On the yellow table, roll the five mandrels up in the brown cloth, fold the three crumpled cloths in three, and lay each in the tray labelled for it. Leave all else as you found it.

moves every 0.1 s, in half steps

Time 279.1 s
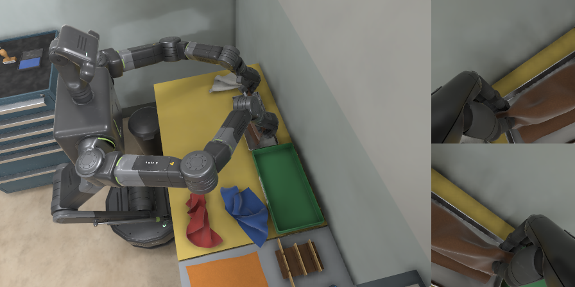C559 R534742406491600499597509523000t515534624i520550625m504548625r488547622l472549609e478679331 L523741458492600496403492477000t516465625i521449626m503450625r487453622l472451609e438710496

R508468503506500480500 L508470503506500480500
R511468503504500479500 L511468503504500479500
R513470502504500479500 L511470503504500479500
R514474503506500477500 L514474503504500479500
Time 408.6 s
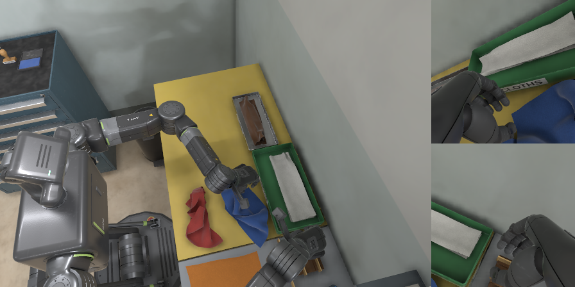C559 R551721299492594533597500524029t515525624i521569625m504569625r488570622l472571609e474689224 L515747347500600500419500442026t515474624i521432625m504433625r487432622l472431609e448704398

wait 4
R497498503 L497498503
hold
hold
hold
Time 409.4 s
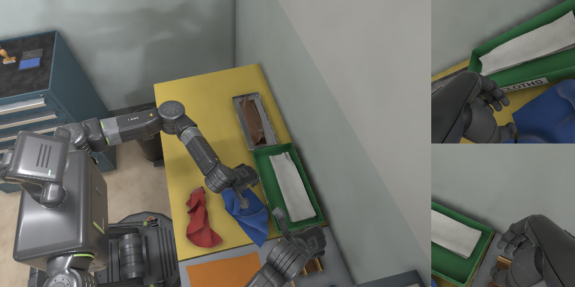C559 R551721299492594533597500524029t515525624i521569625m504569625r488570622l472571609e474689225 L515748347500600500419500442026t515474624i521432625m504433625r487432622l472431609e448704398

L499504501
L499514501
L496524501
L496528501
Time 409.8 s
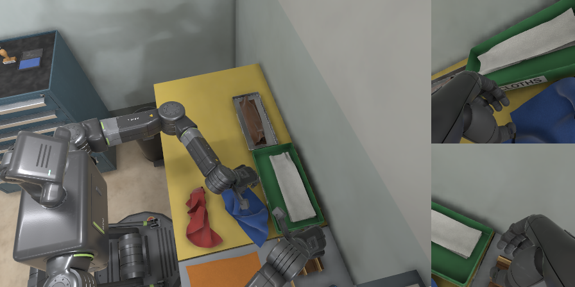C559 R551721299492594533597500524029t515525624i521569625m504569625r488570622l472571609e474689225 L515749347500600500419500442026t515474624i521432625m504433625r487432622l472431609e448705398

L496530501499500501500
L497530500
L497526500
L497522500
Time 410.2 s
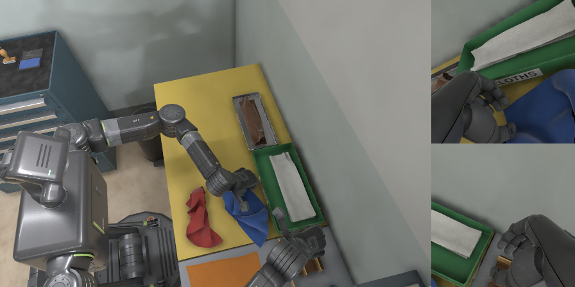C559 R551721299492594533597500524029t515525624i521569625m504569625r488570622l472571609e474689225 L515756347499600500419499442026t515474624i521432625m504433625r487432622l472431609e447709397

L497512500
hold
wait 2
L497498503
L497502503
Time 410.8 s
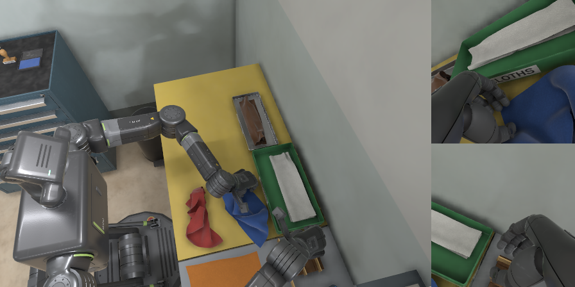C559 R551721299492594533597500524029t515525624i521569625m504569625r488570622l472571609e474689225 L514758347499600500419499442026t515474624i521432625m504433625r487432622l472431609e447710397

L497504503
L497506500
L497506500
L497506500
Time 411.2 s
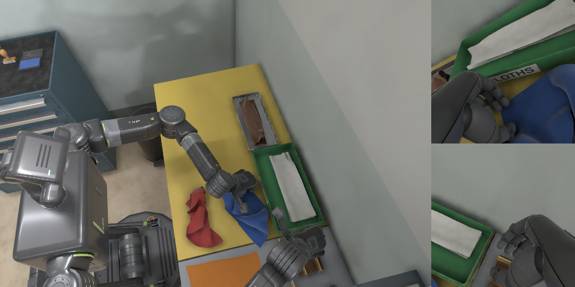C559 R551721299492594533597500524029t515525624i521569625m504569625r488570622l472571609e474689225 L514759347500600500419500442026t515474624i521433625m504433625r487432622l472431609e447710397

hold
L497508500
Lt500500501i500500501
Lm500499501
Lt501497500m500500501r500504500l500504500
Lt501492498i500503499m500503500r500506500l500506500
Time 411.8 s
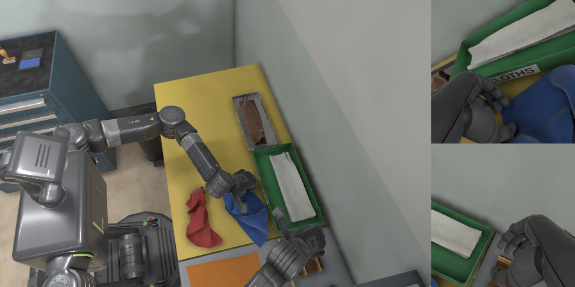C559 R551721299492594533597500524029t515525624i521569625m504569625r488570622l472571609e474689225 L515759347500600500419500442025t515473625i521433626m504433625r487434622l472432609e447710397

L496508501t501489497i500505498m500504499r500506500
L496506501t501487496i500507498m500505498
Lt501490497m500503499
hold
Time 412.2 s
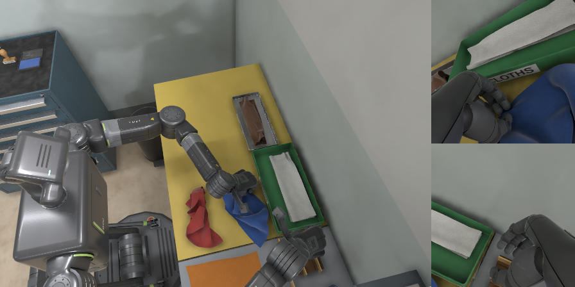C559 R551721299491594533597500524029t515525624i521569625m504569625r488570622l472571609e474689225 L515759347500600500419500442005t516459621i521440623m504438624r487439622l472436609e447710397

Li500502500r500501500l500502500
Lm500501500
L496504501t500499500i500502500r500502500
Lm500501500l501501500
L497506500t500498500m500501500
Li500501500m500501500r500501500l500501500
Li500501500l500501500
Lt500498500m500501501r500501500l500502500
L496506501i500502500r500501500
Lm500501500r500501500
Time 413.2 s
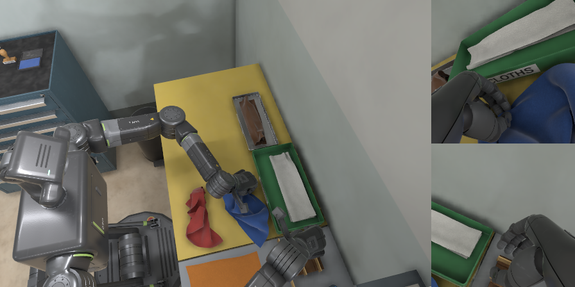C559 R551721299492594533597500524029t515525624i521569625m504569625r488570622l472571609e474689225 L515759347500600500419500442000t516457621i521443623m504441624r487442622l473441609e447710397

Lt500497499i500503500m500501500r500502500l500501500
Lm500501500
Ll500501500
Lt500496499m500501500
Lm500501500r500501500l500501500
L499498501500500500500i500503499
L497496500t500495498m500501500l500501500
L496492499i500504499m500501500r500501500
L494480500500500503500
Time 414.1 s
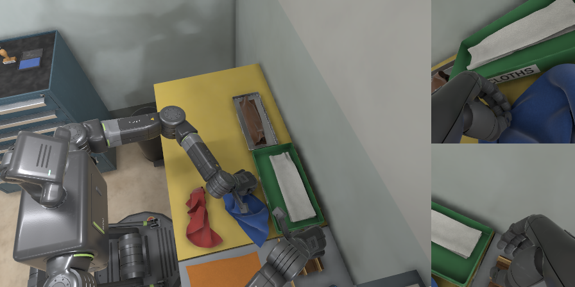C559 R551721299491594533597501524029t515525624i521569625m504569625r488570622l472571609e474689225 L515759347500600500419500442000t516456621i521443624m504443624r487445622l472443609e447710397

R496496501 L496468501m500501500
L496460501l500501500
L496460501
L496462501m500501500
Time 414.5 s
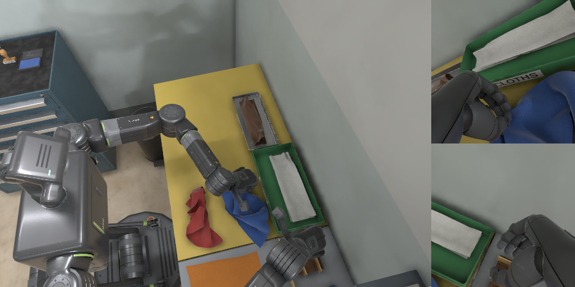C559 R551721299492594533597500524029t515525624i521569625m504569625r488570622l472571609e474689225 L514753347499600500419499442000t516456621i521443624m504444624r487445622l472444609e448707397

L494462503
L491460506t501495499i500505499
L489462506r500501500
L490470504
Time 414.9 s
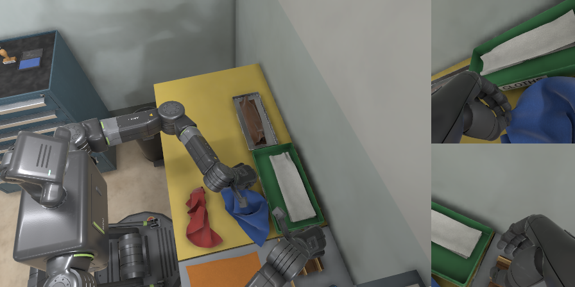C559 R551721299492594533597500524029t515525624i521569625m504569625r488570622l472571609e474689225 L513746347499600500419499442000t516456622i521443625m504445624r487445622l472444609e448705398

L491476503t500494498i499506498m500501500r500502500l500501500
hold
Lt500493498m500502500
Ll500501500
hold
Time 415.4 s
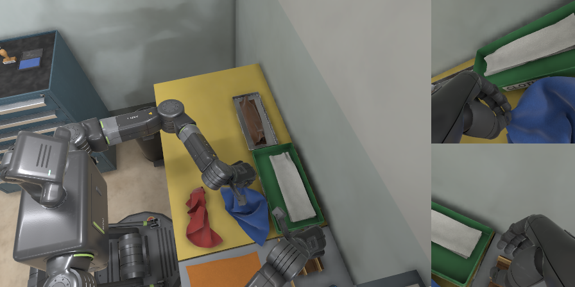C559 R551721300492594533597500524029t515525624i521569625m504569625r488570622l472571609e474689225 L512743348499600500419499442000t516456622i520442625m504445624r487447622l472445609e448703399

L497498500t501493497i500507498r500501500l500501500
L497492500i500508498m500502499l500501500
L497484500500500497500e501488501
L496476501501502496500e500482506
L496472501
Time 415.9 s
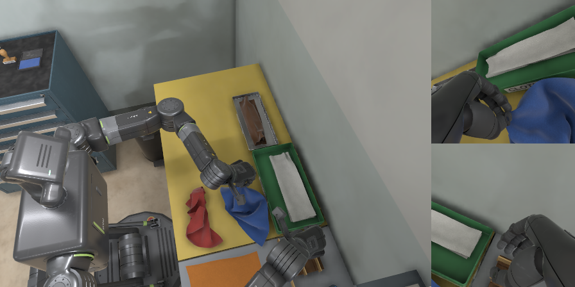C559 R551721300492594533597500524029t515525624i521569625m504569625r488570622l472571609e474689225 L512740348500600500418501442000t516456622i521444625m504446624r487448622l472446609e448701399

L494466503503504497500t501492497
L494462503501504496500
L494460503501504496500
L494456503501504496500
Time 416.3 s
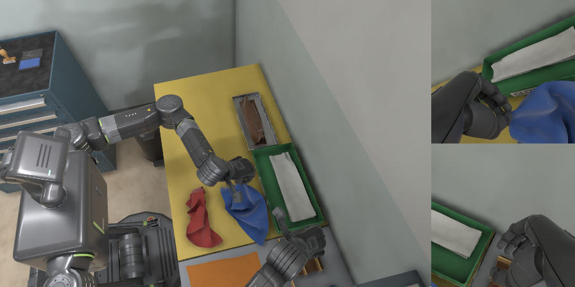C559 R551721300492594533597500524029t515525624i521569625m504569625r488570622l472571609e474689225 L512734348503600501417503444000t516456622i521444625m504446624r487448622l472446609e448698400

L493452504504504496500
L491448506503506494500
L491444506503506494500
L490442507503506494500
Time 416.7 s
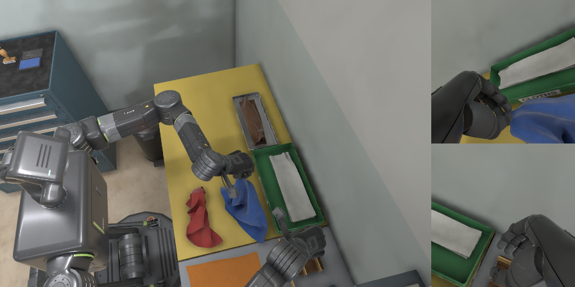C559 R551721299492594533597500524029t515525624i521569625m504569625r488570622l472571609e474689225 L511724349506600503415507447000t516456622i521444625m504446624r487448622l472446609e448694402

L489440508504506493500e496464510
L489436508504508493500
L489434511504508493500
L486430514503508494500e489464517
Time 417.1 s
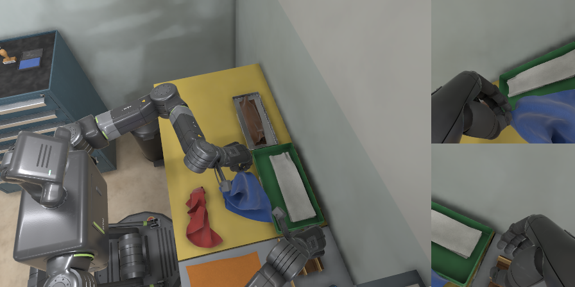C559 R551721300492594533597500524029t515525624i521569625m504569625r488570622l472571609e474689225 L509713350510599506413512452000t516456622i521444625m504446624r487448622l472446609e446687404

L483428520503508494500e481446524
L481426524503508494500e476442529
L481426530504510493500e474452531
L481430532503510494500e474466531
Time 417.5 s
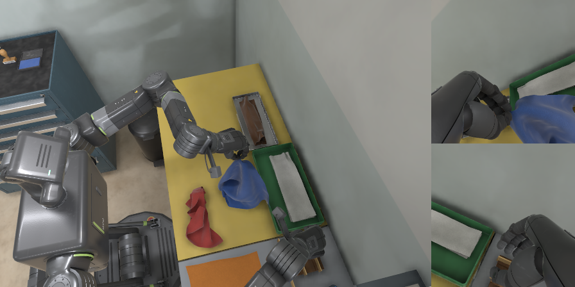C559 R551721299492594533597500524029t515525624i521569625m504569625r488570622l472571609e474689225 L506698355516598507411517458000t516456622i521444625m504446624r487448622l472446609e443677409

L481432535503508494500
L480434537503508494500
L477436539501508493500
L477440539501510493500
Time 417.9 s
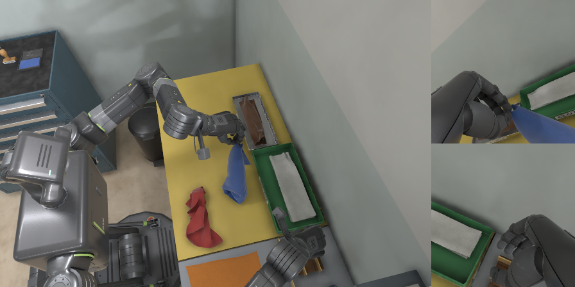C559 R551721300492594533597500524029t515525624i521569625m504569625r488570622l472571609e474689225 L504687361519598508410521462000t516456622i521444625m504446624r487448622l472446609e437673414

L477446542501508493500
L476452544503508494500
L476458544503508494500
L476460546503510494500
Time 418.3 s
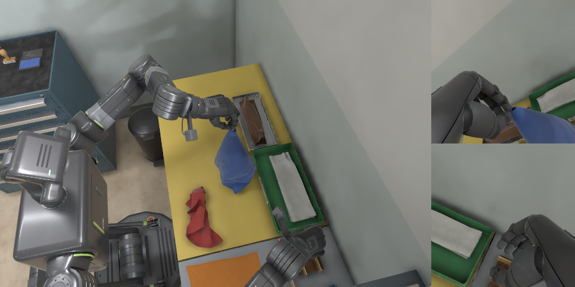C559 R551721300492594533597500524029t515525624i521569625m504569625r488570622l472571609e474689225 L499677370524597508409526469000t516456622i521444625m504446624r487448622l472446609e431671421

L476462549501508493500
L474466551501508493500
L474470548500508494500e459498538
L476474546501508496500
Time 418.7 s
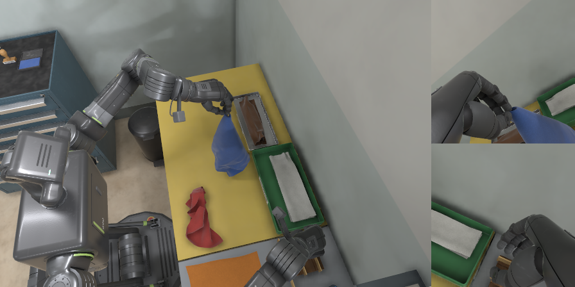C559 R551721300492594533597500524029t515525624i521569625m504569625r488570622l472571609e474689225 L496672378528596508408529473000t516456622i521444625m504446624r487448622l472446609e424671428

L477476545501506496500
L478482544501504496500
L480484542501504496500
L481486538501506496500
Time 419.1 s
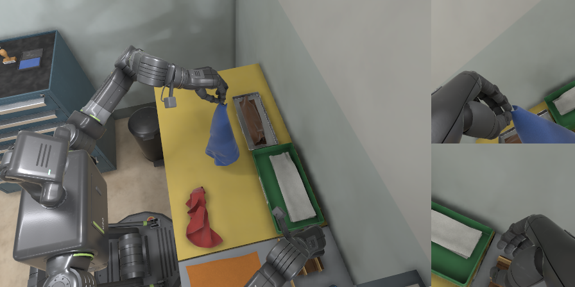C559 R551721300492594533597500524029t515525624i521569625m504569625r488570622l472571609e474689225 L492668388532595508408532477000t516456622i521443625m504446624r487448622l472446609e417672434

L481486535
L484488532500504497500
L486490528
L486492525501504499500
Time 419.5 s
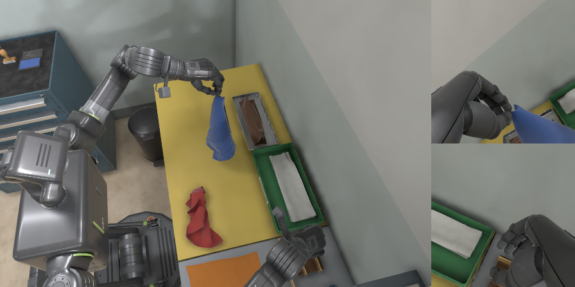C559 R551721300492594533597500524029t515525624i521569625m504569625r488570622l472571609e474689225 L489666394533594507408534480000t516456622i521443625m504446624r487448622l472446609e411674437

L490492518
L493496510
hold
hold
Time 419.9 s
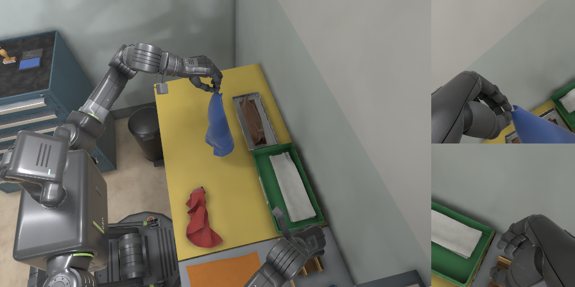C559 R551721300492594533597500524029t515525624i521569625m504569625r488570622l472571609e474689225 L488666396534594507408534481000t516456622i521443625m504446624r487448622l472446609e409674439

hold
hold
hold
hold
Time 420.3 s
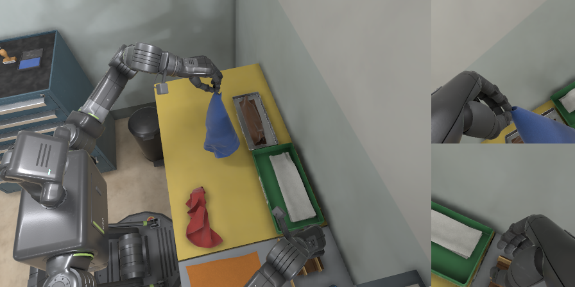C559 R551721300492594533597500524029t515525624i521569625m504569625r488570622l472571609e474689225 L488666396533594507408534481000t516456622i521443625m504446624r487448622l472446609e409674439

hold
hold
hold
hold
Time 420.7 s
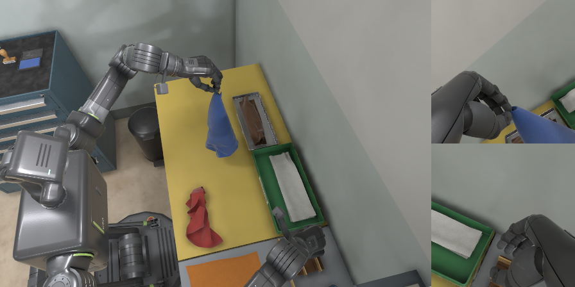C559 R551721300492594533597500524029t515525624i521569625m504569625r488570622l472571609e474689225 L488666396533594507408534481000t516456622i521443625m504446624r487448622l472446609e409674439

hold
hold
hold
hold
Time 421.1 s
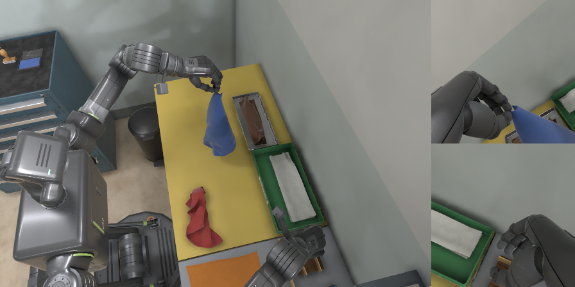C559 R551721300492594533597500524029t515525624i521569625m504569625r488570622l472571609e474689225 L488666396533594507408534481000t516456622i521443625m504446624r487448622l472446609e409674439

hold
hold
hold
hold
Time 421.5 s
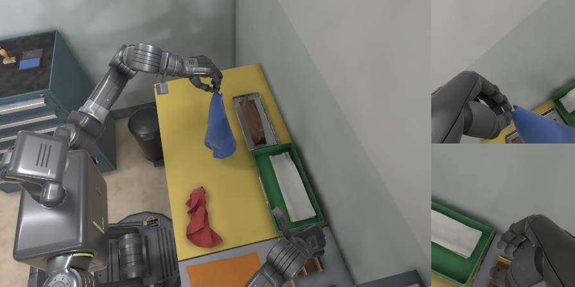C559 R551721300492594533597500524029t515525624i521569625m504569625r488570622l472571609e474689225 L488666396533594507408534481000t516456622i521443625m504446624r487448622l472446609e409674439

hold
hold
hold
hold
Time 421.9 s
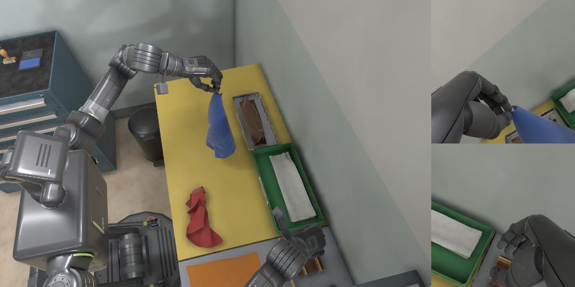C559 R551721300492594533597500524029t515525624i521569625m504569625r488570622l472571609e474689225 L488666396533594507408534481000t516456622i521443625m504446624r487448622l472446609e409674439

hold
hold
hold
hold
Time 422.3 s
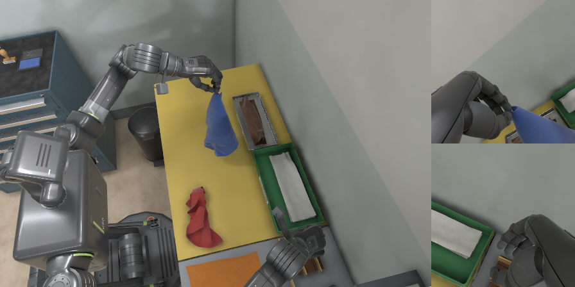C559 R551721300492594533597500524029t515525624i521569625m504569625r488570622l472571609e474689225 L488666396533594507408534481000t516456622i521443625m504446624r487448622l472446609e409674439

hold
hold
hold
hold
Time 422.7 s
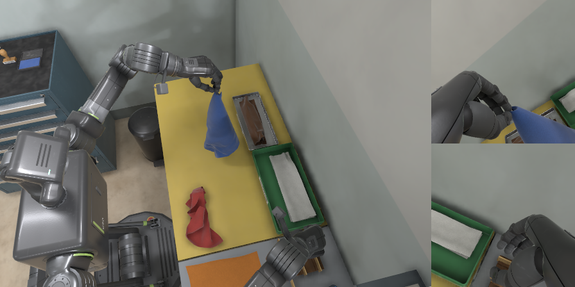C559 R551721300492594533597500524029t515525624i521569625m504569625r488570622l472571609e474689225 L488666396533594507408534481000t516456622i521443625m504446624r487448622l472446609e409674439

hold
hold
hold
hold
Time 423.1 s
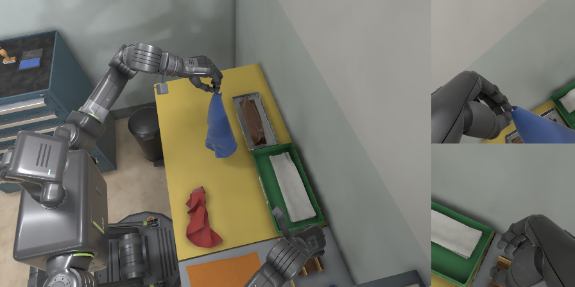C559 R551721300492594533597500524029t515525624i521569625m504569625r488570622l472571609e474689225 L488666396533594507408534481000t516456622i521443625m504446624r487448622l472446609e409674439

hold
hold
hold
hold
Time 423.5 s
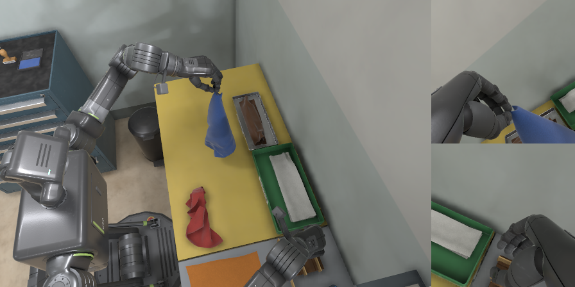C559 R551721300492594533597500524029t515525624i521569625m504569625r488570622l472571609e474689225 L488666396533594507408534481000t516456622i521443625m504446624r487448622l472446609e409674439

hold
hold
hold
hold
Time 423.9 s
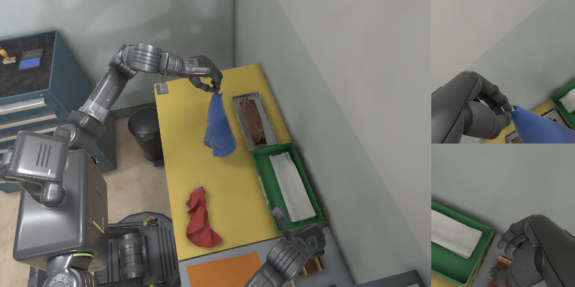C559 R551721300492594533597500524029t515525624i521569625m504569625r488570622l472571609e474689225 L488666396533594507408534481000t516456622i521443625m504446624r487448622l472446609e409674439

hold
hold
hold
hold
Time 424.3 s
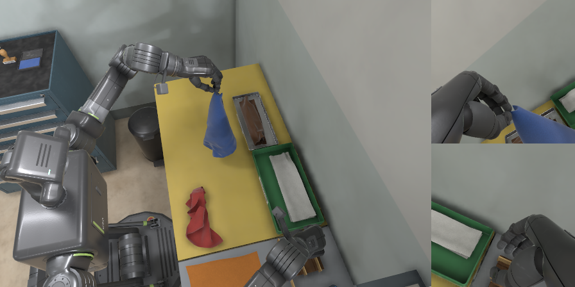C559 R551721300492594533597500524029t515525624i521569625m504569625r488570622l472571609e474689225 L488666396533594507408534481000t516456622i521443625m504446624r487448622l472446609e409674439

hold
hold
hold
hold
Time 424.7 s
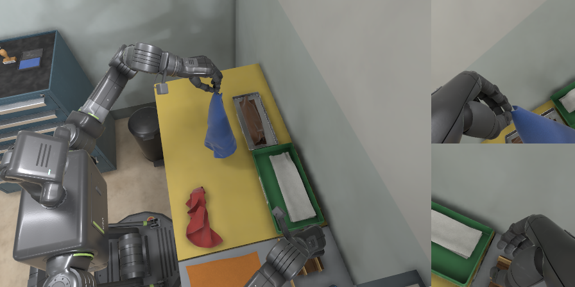C559 R551721300492594533597500524029t515525624i521569625m504569625r488570622l472571609e474689225 L488666396533594507408534481000t516456622i521443625m504446624r487448622l472446609e409674439

hold
hold
hold
hold
